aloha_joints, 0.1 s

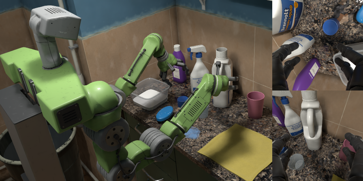R joints -1 1 77 42 55 -77 80, 725 -59 1114, 73 51 -45, 57 -82 0, 118, tips 19 -67 147, 18 67 146, -18 67 146, -18 -67 147. L joints 0 19 59 54 47 -131 29, 678 194 1068, 46 0 -89, -84 32 -44, 82, tips 18 49 146, 18 -49 147, -18 -49 147, -18 49 146. Torso joints 691. Camera -253 -1023 1902, 43 75 -50, 82 -56 -14
[-0.007, 0.328, 1.029, 0.939, 0.825, -2.281, 0.508, 0.65, 0.018, 0.049, 0.146, 0.018, -0.049, 0.147, -0.018, -0.049, 0.147, -0.018, 0.049, 0.146, -0.022, 0.022, 1.337, 0.735, 0.954, -1.345, 1.391, 0.93, 0.019, -0.067, 0.147, 0.018, 0.067, 0.146, -0.018, 0.067, 0.146, -0.018, -0.067, 0.147, 0.691]

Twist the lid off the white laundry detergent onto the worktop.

done
